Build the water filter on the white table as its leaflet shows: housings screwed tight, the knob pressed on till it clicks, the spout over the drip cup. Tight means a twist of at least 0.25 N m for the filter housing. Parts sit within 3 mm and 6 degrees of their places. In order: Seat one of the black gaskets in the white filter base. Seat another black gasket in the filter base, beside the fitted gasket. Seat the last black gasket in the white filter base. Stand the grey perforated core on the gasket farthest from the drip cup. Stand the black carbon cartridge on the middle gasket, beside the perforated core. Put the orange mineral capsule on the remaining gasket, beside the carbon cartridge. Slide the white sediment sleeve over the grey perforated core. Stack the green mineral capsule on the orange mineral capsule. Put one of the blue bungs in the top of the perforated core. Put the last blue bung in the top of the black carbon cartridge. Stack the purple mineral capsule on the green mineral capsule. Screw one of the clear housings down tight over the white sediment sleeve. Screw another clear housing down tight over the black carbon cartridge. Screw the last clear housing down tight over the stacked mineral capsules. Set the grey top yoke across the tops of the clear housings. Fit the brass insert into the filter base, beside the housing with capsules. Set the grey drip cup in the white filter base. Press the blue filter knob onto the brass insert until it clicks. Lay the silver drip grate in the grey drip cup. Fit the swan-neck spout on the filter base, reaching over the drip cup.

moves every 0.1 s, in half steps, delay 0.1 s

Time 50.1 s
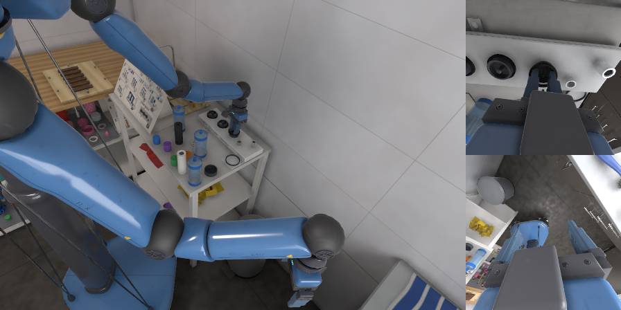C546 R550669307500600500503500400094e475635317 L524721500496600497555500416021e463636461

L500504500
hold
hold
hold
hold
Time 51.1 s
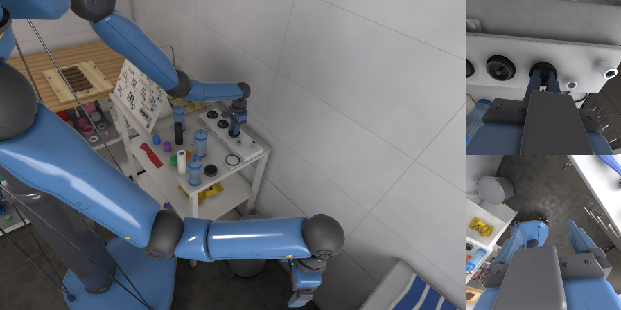C546 R550669307500600500503500400094e475635317 L524722500496600497554500416014e463635461

hold
hold
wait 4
L502484501501498498500
L504464508501498498517
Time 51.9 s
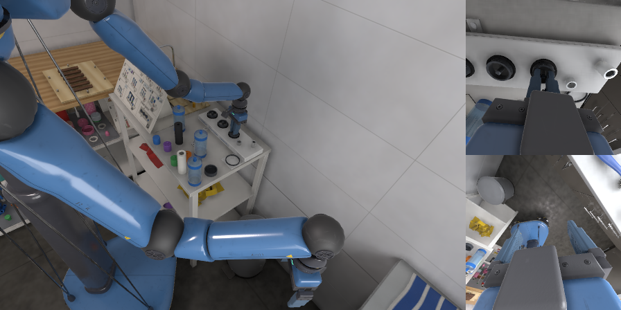C546 R550669307500600500503500400094e475635317 L524722500496600497554500416014e463635461

L506436518501494498500
L512412527503488497500
L513410528503488497500
L510420526503490497500
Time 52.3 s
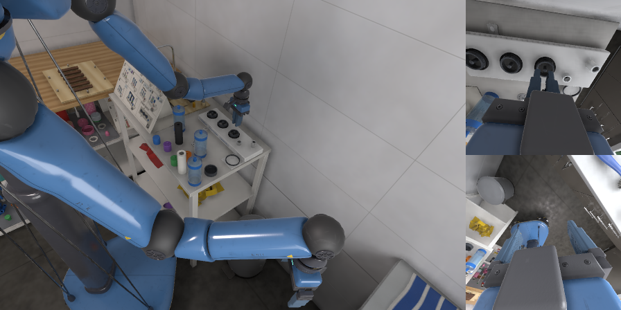C546 R550669307500600500503500400094e475635317 L526708503498600499559500419014e461637460

L508442519
L504466511500498500500
L501484506
hold
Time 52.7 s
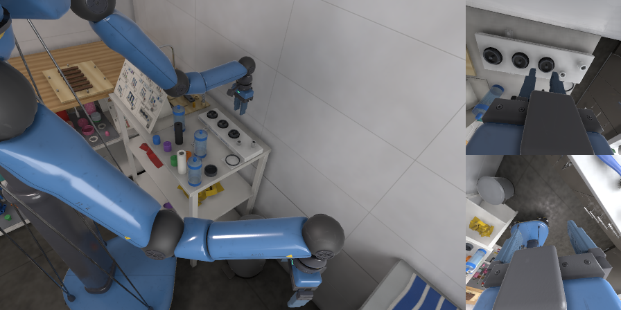C546 R550669307500600500503500400094e475635317 L527695508500600500562500422031e462635462

hold
hold
B499502500
B495506500
B489512500
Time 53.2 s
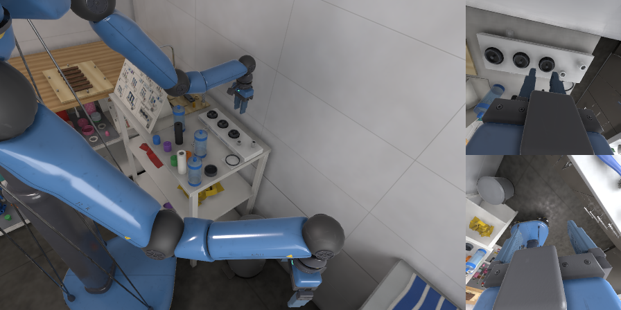C546 R550669308500600500503500400094e475635318 L527694508500600500562500422031e462635463

L497500503 B483519500
B478525500
B474530500
B471533500
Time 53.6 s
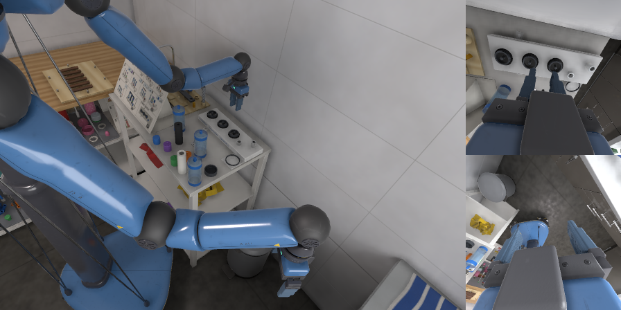C546 R544669315500600500503500400094e468635325 L521694515500600500562501422031e455635470

B470535500
B469536500
B469536500
B470534500
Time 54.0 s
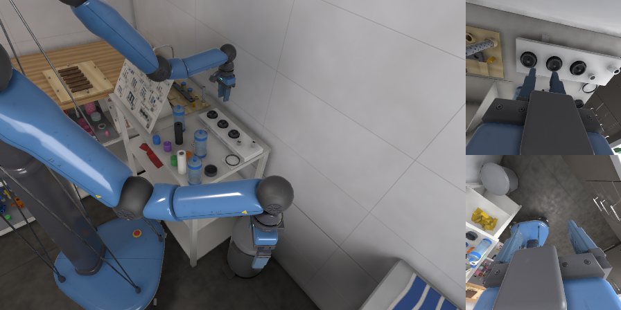C546 R529669331500600500503500400094e454635340 L506694531500600500562500422031e441635485

B472531500
B475528500
B480524500
B485518500
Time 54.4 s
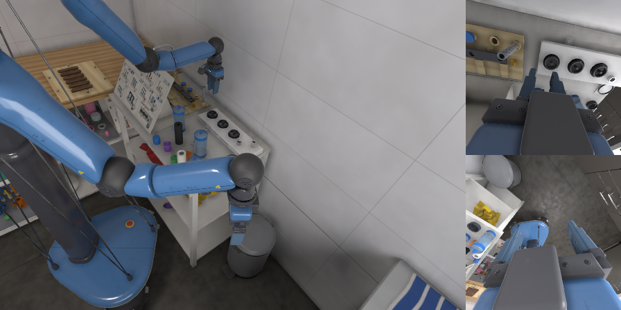C546 R516668345500600500503500400094e441635354 L493694545500600500562500422031e428635499

B490511500
hold
hold
hold
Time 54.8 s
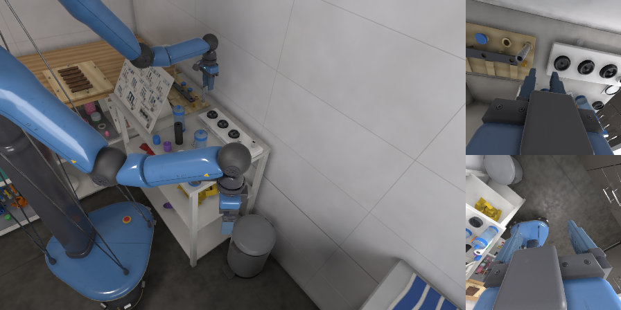C546 R511668350500600500503500400094e436635360 L488695551500600500562500422031e423635504

hold
hold
hold
hold
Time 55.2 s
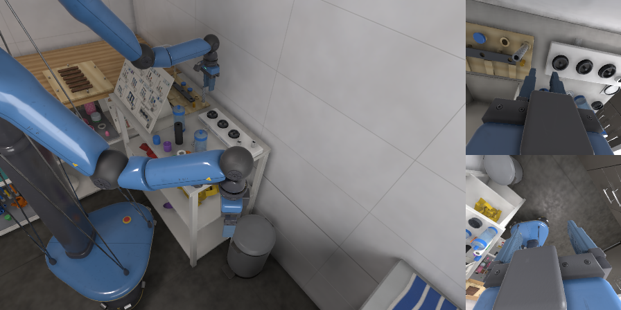C546 R512669349500600500503500400094e436635359 L489694549500600500562500422031e423635504

hold
hold
hold
L493502512
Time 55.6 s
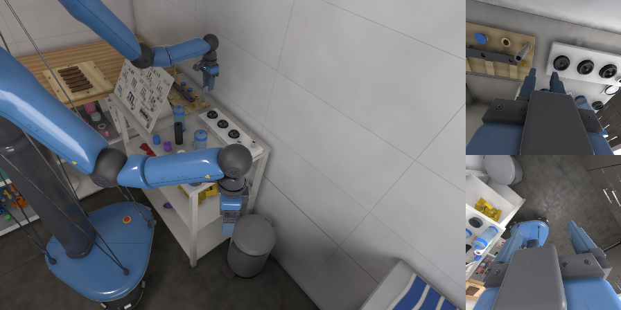C546 R511669350500600500503500400094e436635359 L488694550500600500562500422031e423635504

L483508530
L474512548
L471514559
L476512550
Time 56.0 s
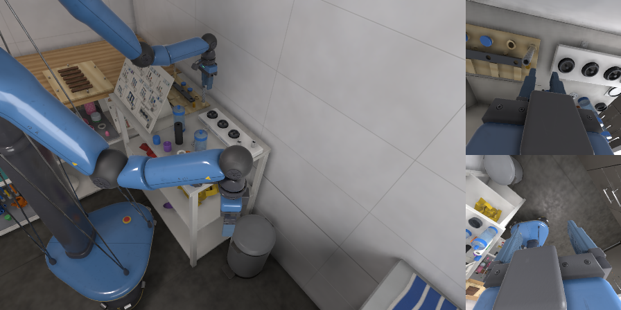C546 R511669349500600500503500400094e436635359 L485696556500600500562500422031e422634507

L483508530
L493502512
hold
hold
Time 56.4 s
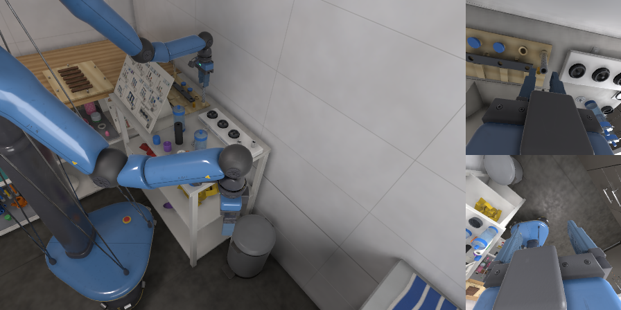C546 R511669350500600500503500400094e436635359 L482698564500600500562500422031e422633511

hold
hold
hold
hold
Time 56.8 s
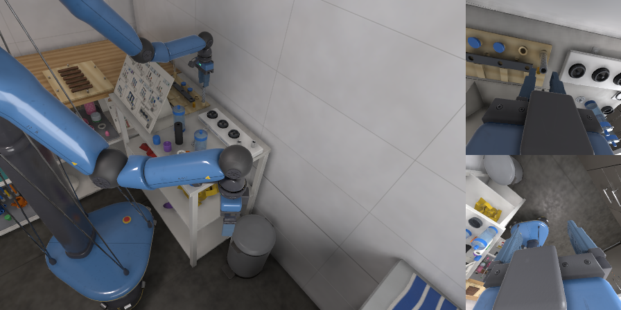C546 R511669349500600500503500400094e436635359 L482698563500600500562500422031e422633511

L500500500
hold
hold
L502510501
L503524503
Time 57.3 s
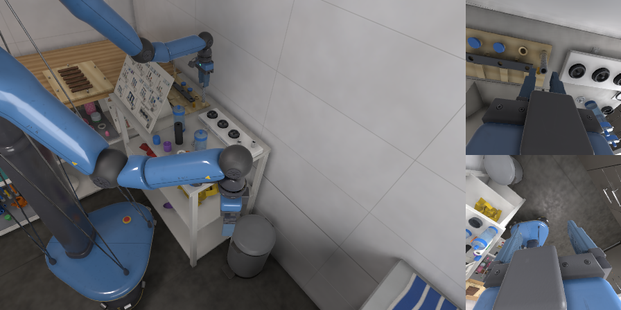C546 R511669349500600500503500400094e436635359 L482698564500600500562500422031e422633511

L502540501
L500548500
L500536500
L500520500500500500476
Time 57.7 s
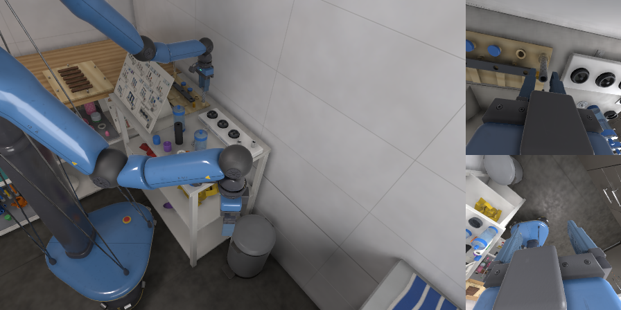C546 R511669349500600500503500400094e436635359 L482706564500600500562500422031e423631512

L500510500
L500504500
hold
hold
